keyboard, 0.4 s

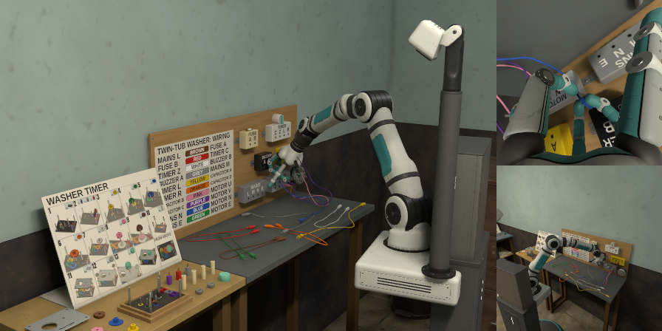R 117 589 2391, -47 82 33, -67 -57 48, 18, tips 0 -16 132, 111 -36 131, 11 13 132, -11 14 132, -110 -35 132. Base. Camera 721, 0 22 97, 100 0 0

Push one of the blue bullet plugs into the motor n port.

> d8 r7 s3 i1 thumb 0 -1 1 middle -1 1 0
